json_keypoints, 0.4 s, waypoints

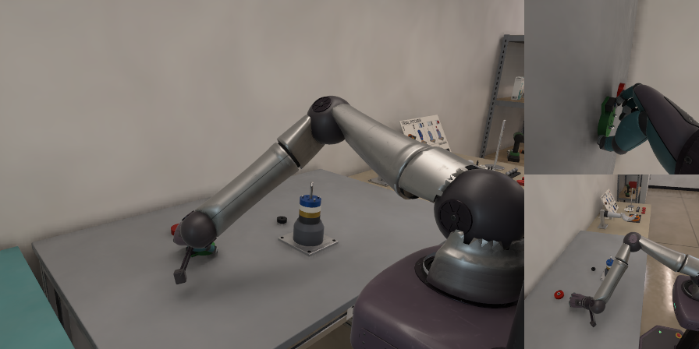R 671 46 13, 25 -74 -62, 95 32 0, 34, tips 15 12 124, 15 79 125, 6 43 72, -10 40 63, -21 39 57. Base. Camera -103 546 500, 71 -64 -30, -67 -75 3
{"arm": {"points": [640.5, 135.2, 87.4, 645.1, 37.1, 13.3, 696.6, 54.6, 13.3], "thumb": [15.3, 12.0, 124.2], "index": [15.3, 79.5, 125.2], "middle": [6.1, 43.3, 71.7], "ring": [-9.6, 40.1, 63.2], "little": [-21.0, 38.9, 57.1]}, "base": [0.0, 0.0, 0.000]}

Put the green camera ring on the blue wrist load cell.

{"arm": {"points": [621.8, 91.2, 140.9, 646.7, 3.1, 60.9, 681.8, 21.9, 61.0], "thumb": [16.3, 30.7, 122.2], "index": [17.0, 60.7, 122.3], "middle": [6.1, 43.3, 66.9], "ring": [-9.6, 40.2, 58.5], "little": [-20.0, 39.9, 54.1]}, "base": [0.0, -0.1, 0.000]}
